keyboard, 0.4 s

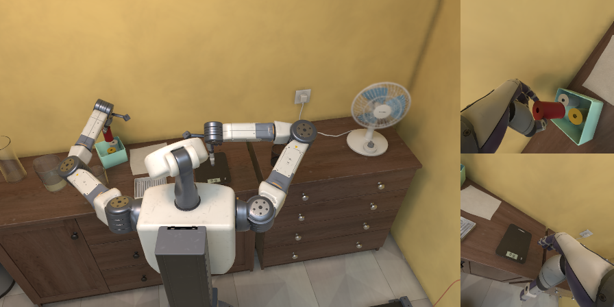R -91 1061 1154, 0 100 0, 1 0 100, 96, tips 15 -12 123, 21 106 124, 4 106 125, -13 107 122, -28 104 102. L -621 1139 1431, -38 93 0, -2 0 -100, 23, tips 15 -21 124, 15 -73 125, 6 -45 62, -10 -43 56, -22 -42 50. Base. Camera 1343, -1 68 73, 100 2 0

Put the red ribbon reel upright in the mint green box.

L> a23 f6 x15
